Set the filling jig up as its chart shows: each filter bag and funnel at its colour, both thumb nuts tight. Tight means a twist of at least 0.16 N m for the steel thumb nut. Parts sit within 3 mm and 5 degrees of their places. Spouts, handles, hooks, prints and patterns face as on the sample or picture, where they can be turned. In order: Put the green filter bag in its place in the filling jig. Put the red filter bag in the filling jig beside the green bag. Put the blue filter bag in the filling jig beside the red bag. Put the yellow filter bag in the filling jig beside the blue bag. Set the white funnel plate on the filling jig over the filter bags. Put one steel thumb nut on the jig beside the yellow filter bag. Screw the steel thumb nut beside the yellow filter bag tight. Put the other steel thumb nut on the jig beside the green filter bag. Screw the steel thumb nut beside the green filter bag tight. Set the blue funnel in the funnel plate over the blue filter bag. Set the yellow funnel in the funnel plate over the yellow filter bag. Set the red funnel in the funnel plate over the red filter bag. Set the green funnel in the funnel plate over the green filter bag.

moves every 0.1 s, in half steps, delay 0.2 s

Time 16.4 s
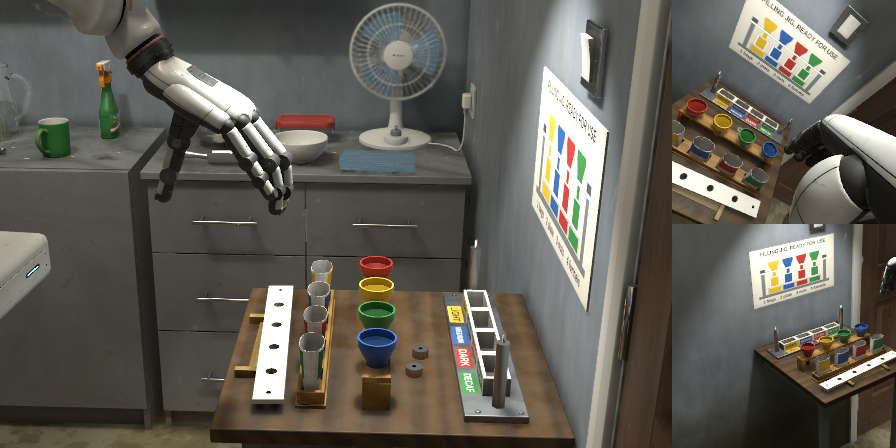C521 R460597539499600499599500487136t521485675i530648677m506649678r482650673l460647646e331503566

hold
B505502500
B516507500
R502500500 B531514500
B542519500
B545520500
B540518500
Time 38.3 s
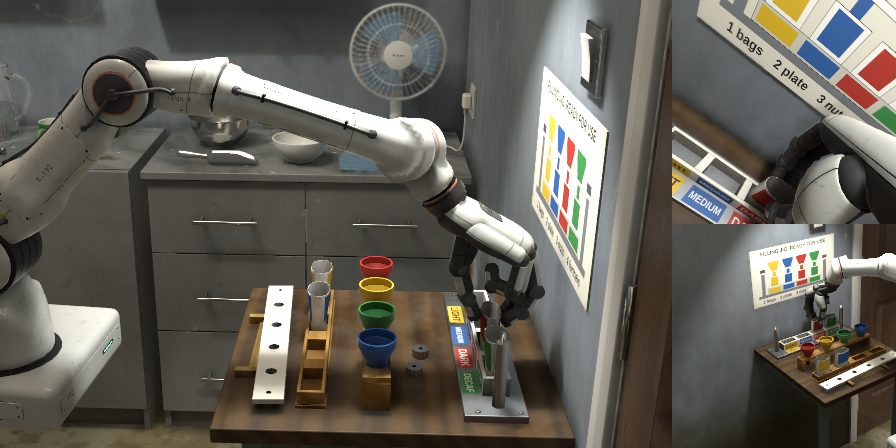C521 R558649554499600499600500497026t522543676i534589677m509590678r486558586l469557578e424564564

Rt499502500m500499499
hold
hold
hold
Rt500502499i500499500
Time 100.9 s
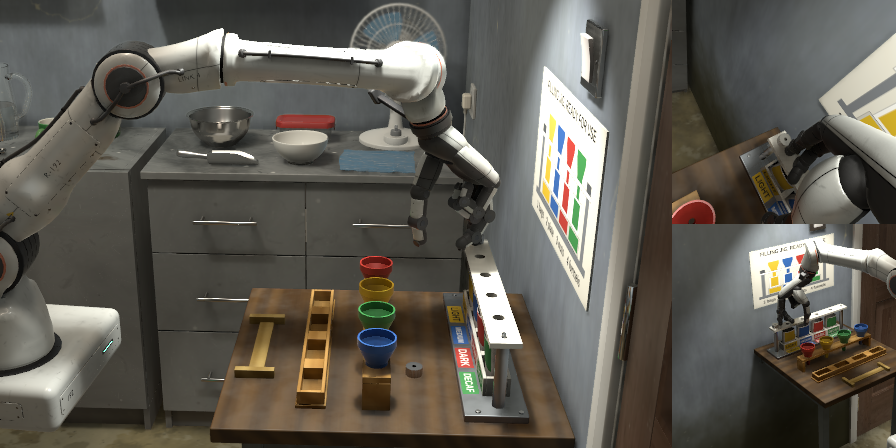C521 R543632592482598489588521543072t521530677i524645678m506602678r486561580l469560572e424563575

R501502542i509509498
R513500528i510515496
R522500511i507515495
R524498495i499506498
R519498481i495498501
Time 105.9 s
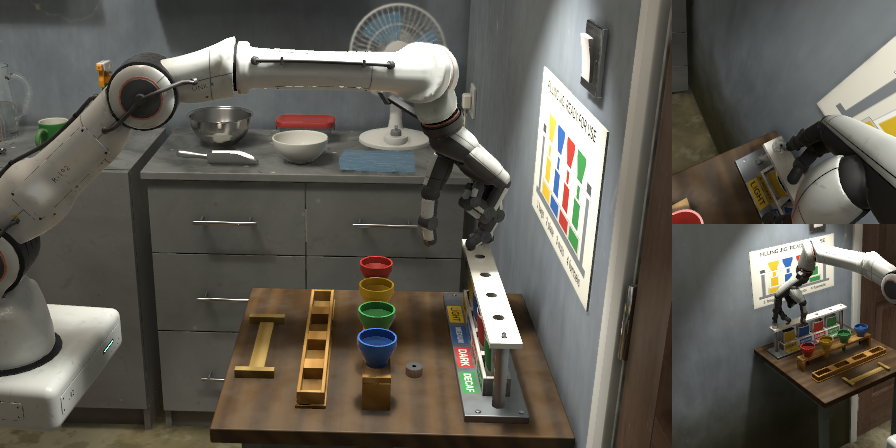C521 R545633591481598490587521545072t521530677i526644678m506602678r486561580l469560572e427566574

R483498523i503502500
R489498532i506507498
R495498532i507511497
R497498526i510516496
Ri510517496
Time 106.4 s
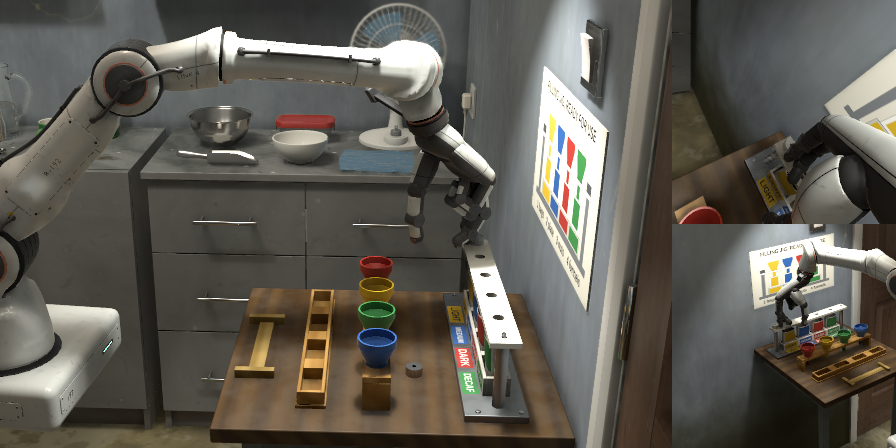C521 R541632596481598489587521544067t522530677i527635680m506602678r486561580l469560572e424563576

Ri510516495
Ri506517495
Rt500498500i498500499m503500500r500497510l501496509
R490492496t500504500i496492501m503496500r500497514l501496513
R484484494t500509500i497487501
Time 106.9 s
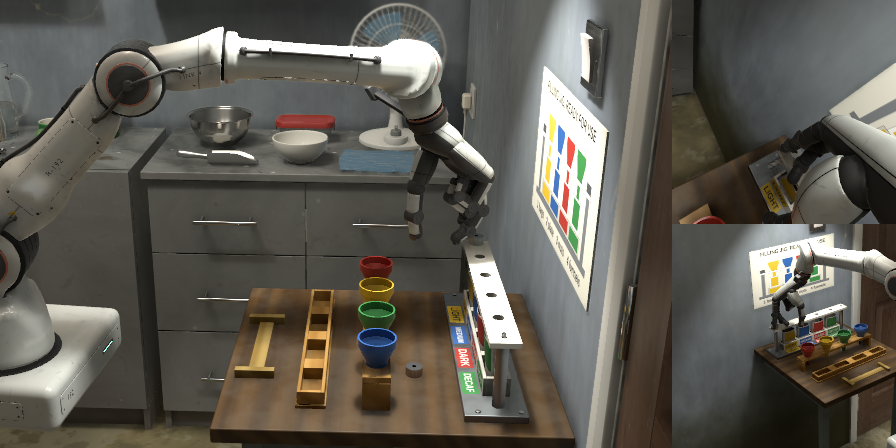C521 R542632598481598489586522545074t522530677i536648677m507602678r486559582l469558574e424564577

R494484498502496498500m501496500
R512494506504490496500t500501500m500496500
R532502513506482492500t500501500i501495499m500496501
R549502519510476488500i500490499m500497500
R553502520512474488500i500489500
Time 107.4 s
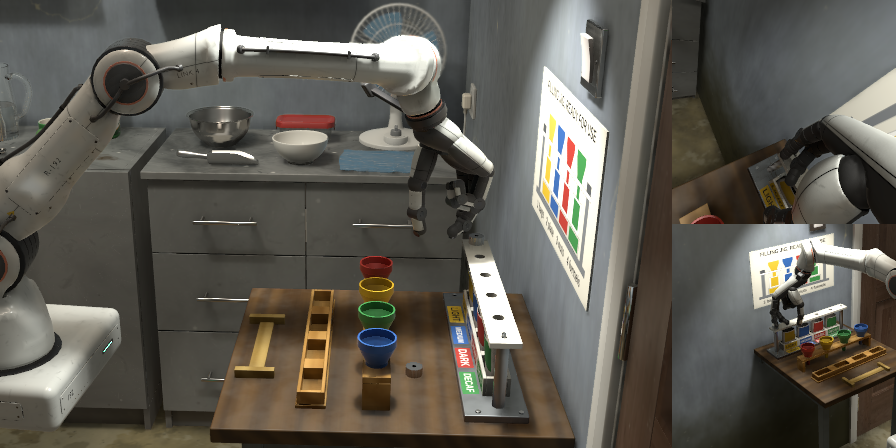C521 R544631599485598490583518553057t522537677i533633678m509596678r486558593l470556585e425565576

R555502520512472488500i500489500
R549502521510474488500i500487500
R541506517510478488500i500489500
R526510511508486492500i500488500
R512516502i500488500
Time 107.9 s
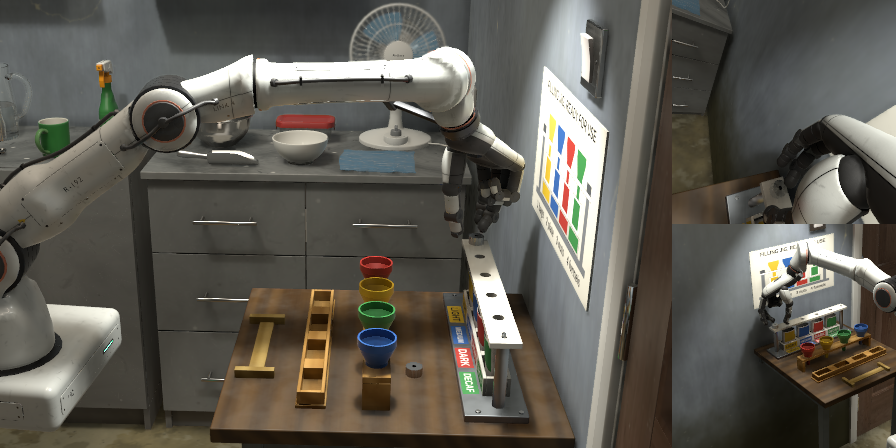C521 R559633606498600497568503573044t522538677i533612678m509594678r486558594l470556585e438579575

R502516500i500488500
R498516498t500498500i500488500
R498508498t500507498i500499499m500496499r500500499l500500499
R498502498t499500500i500499500m500500501r500499500
Rt500501500i500498500m500499500
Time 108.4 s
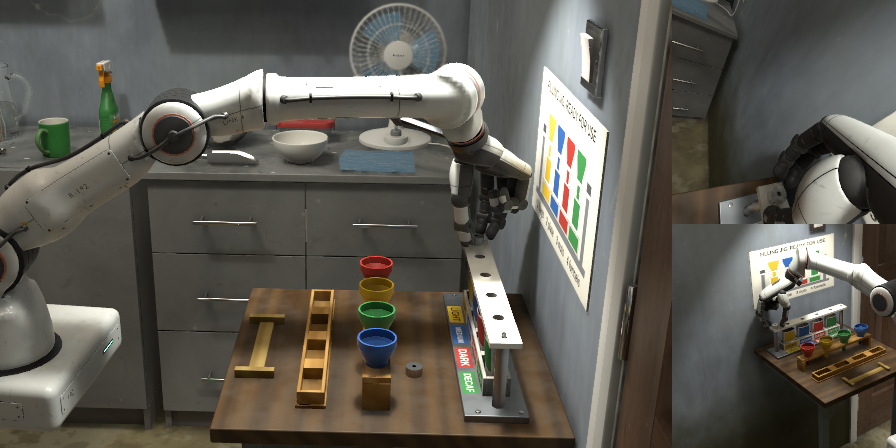C521 R561637606498600499567502574033t522541676i533598678m509592677r486558593l469556584e440581575

Rt501509498i499491499m500496499r500500498l501500498
Rt500501500i500498500m500499500r500500501l501500501
Rt500502501i500496501m500496501r500500501
Rt499494502i501498501m500497501
Ri500495500m500495500
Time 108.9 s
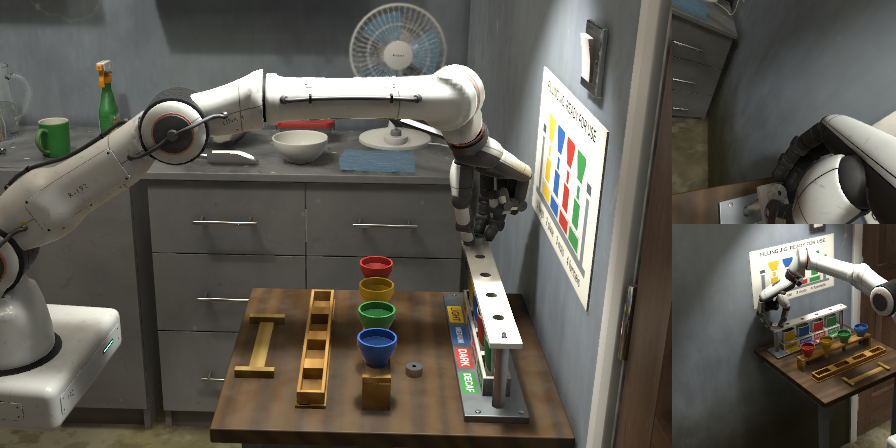C521 R561637606499600499568502574027t522543676i533593678m509590678r486557594l470556585e440581575

Rt500497500i500493500m500494500
Ri500494500m500495500
Ri500494500m500495500
Ri500493500m500500499
Ri500493500
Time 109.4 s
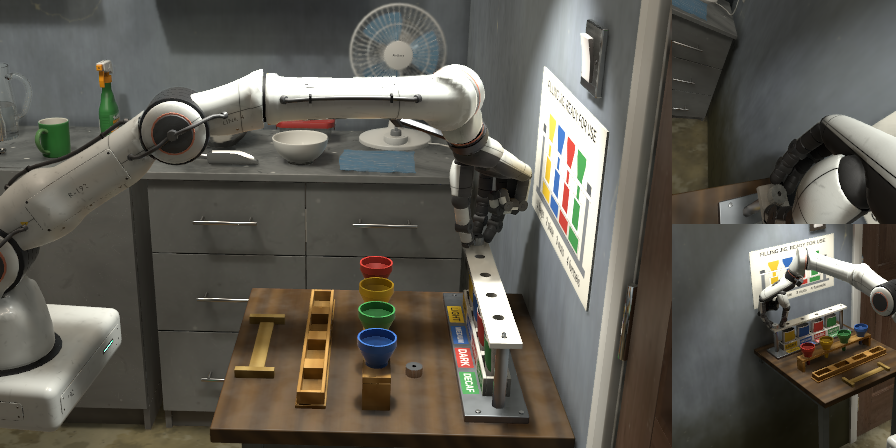C521 R561637606499600499568502574024t521540677i534585679m509584679r486557594l470556585e440581575

Rt500508498i499496498m500495498r500500499l500500499
Rt502521495i498491496m499488496r500501496l500500496
Rt503533489i497485493m499482493r500500496
Rt504536486i496481492m499480490r500500496l501501496
R498496498500508500500r500500496l501501496
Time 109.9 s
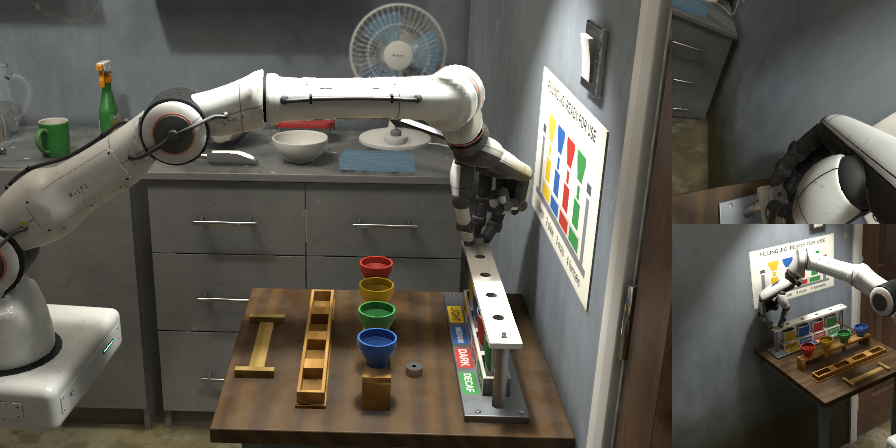C521 R561637606499600499568502574014t522547675i534581678m509582678r486557590l470556581e440581575

R498496498500518500500t504536486i496481492m498479490r500500496
R496496498500528498500r500501496l500501497
R498496498500534498500r500501496l500501497
R498496498500534500500
R500496498500536500500r499501496l500501497
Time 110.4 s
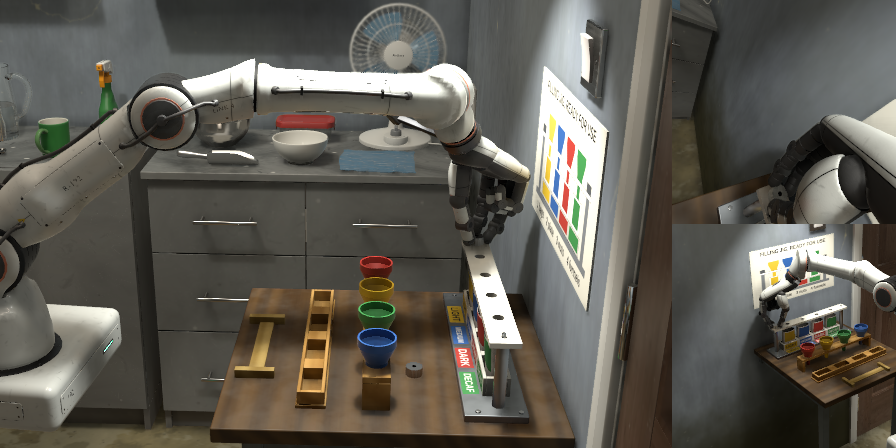C521 R560637606499600499580502560012t519547675i535579677m507581678r486558585l470558576e434574576

R498496498498538498500
R498496498498536498500
R500496498500536500500t508535486r500502498l500501498
R500496496500536500500
R498496496498532498500t510536486r500502499
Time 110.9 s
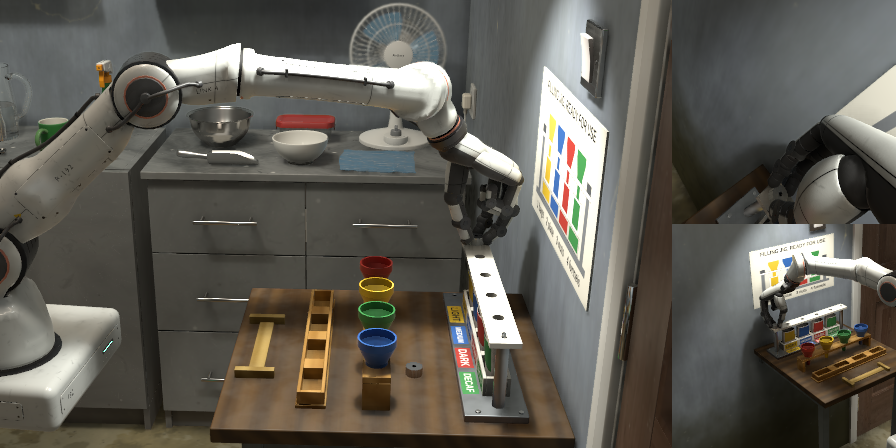C521 R561637606498600500596502527012t517547675i535578677m507582678r486559580l469559573e428568579

R498496496498528498500
R498496496500518500500
R498496496500508500500
Rt512536486m500478489
hold
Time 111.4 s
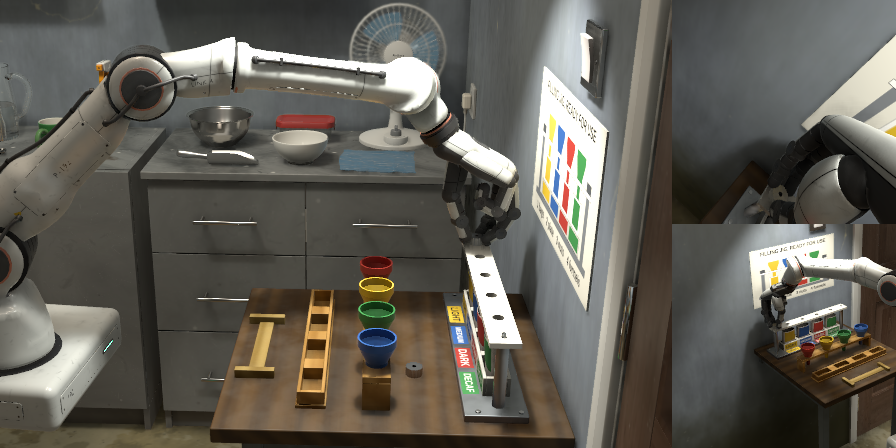C521 R561637607499600500599501511012t517547675i535578677m507582678r486560580l469560572e426566581

hold
R498496496500510500500
R498496496500518500500t513536485i495482492
R498496496500524500500
R498496496500530500500
R498496496500532500500
